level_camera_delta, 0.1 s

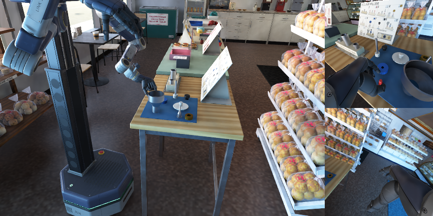R -121 137 719, 23 96 14, 95 -19 -26, 96, tips 15 -12 123, 21 106 124, 4 106 125, -13 107 122, -28 104 102. L -52 575 1219, 35 84 -41, -75 0 -66, 22, tips 15 -21 124, 16 -72 126, 6 -43 74, -10 -40 66, -22 -39 60. Base. Camera 1460, 1 48 88, 100 -2 0

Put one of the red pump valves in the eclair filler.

R500500500 L501503500500500500499t500498500i499502500m500500499r500500500l500500500 B500500500
